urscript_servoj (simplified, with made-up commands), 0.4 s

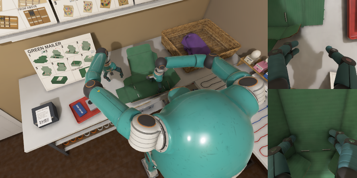R joints 69 34 -68 96 66 -87 75, 426 -56 18, 1 1 -100, 100 -3 1, 92, tips 0 -55 145, 12 54 147, -12 54 146. L joints 76 42 -65 55 95 -82 -69, 570 202 58, -11 -23 -97, 6 97 -24, 75, tips 0 47 146, 12 -46 147, -12 -45 146. Torso joints 477. Base. Camera -119 346 936, 52 -22 -83, -37 -93 2
right: servoj([1.2026, 0.5964, -1.1796, 1.6758, 1.1588, -1.5218, 1.3011])
right: rq_move(69)
right: set_thumb([0.000, -0.055, 0.145])
right: set_index([0.012, 0.054, 0.147])
right: set_middle([-0.012, 0.054, 0.146])
left: servoj([1.3305, 0.7368, -1.1305, 0.9558, 1.6517, -1.4278, -1.2121])
left: rq_move(103)
left: set_thumb([0.000, 0.047, 0.146])
left: set_index([0.012, -0.046, 0.147])
left: set_middle([-0.012, -0.045, 0.146])
set_torso([0.477])
set_base([0.000, 0.000, 0.0000])

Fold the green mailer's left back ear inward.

right: servoj([1.1907, 0.5869, -1.1907, 1.6486, 1.1545, -1.5029, 1.2826])
right: rq_move(59)
right: set_thumb([0.000, -0.055, 0.146])
right: set_index([0.012, 0.059, 0.147])
right: set_middle([-0.012, 0.059, 0.147])
left: servoj([1.2126, 0.8279, -0.9823, 1.0638, 1.8000, -1.3248, -1.3661])
left: set_middle([-0.012, -0.046, 0.146])
set_torso([0.476])
